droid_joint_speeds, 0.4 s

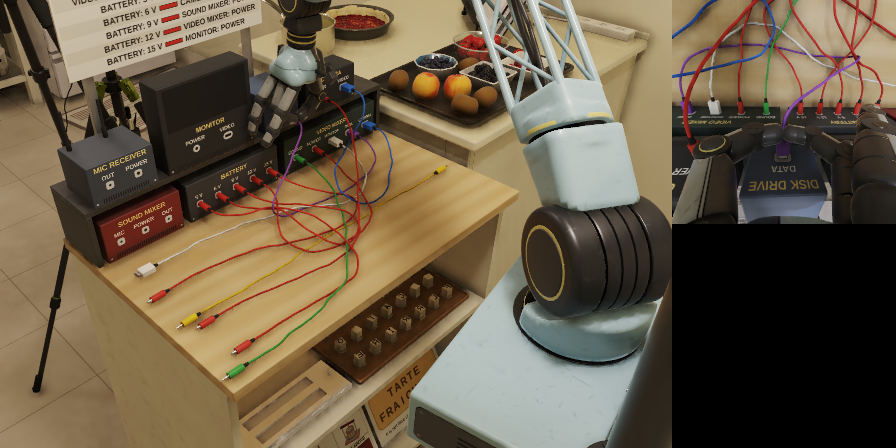R joints 41 45 25 82 -17 52 -93, 787 -320 166, 10 4 -99, 18 98 5, 0, tips 0 -12 158, 30 105 172, 0 8 161, -30 95 176. Torso joints 493. Camera -56 687 832, 48 -65 -59, -81 -59 0

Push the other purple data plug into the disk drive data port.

[0.01, -0.02, 0.01, 0.02, 0.00, -0.04, -0.02, 1.00, 0.000, 0.000, 0.000, 0.000, 0.000, 0.000, 0.000, 0.000, 0.000, 0.000, 0.000, 0.000, 0.000]
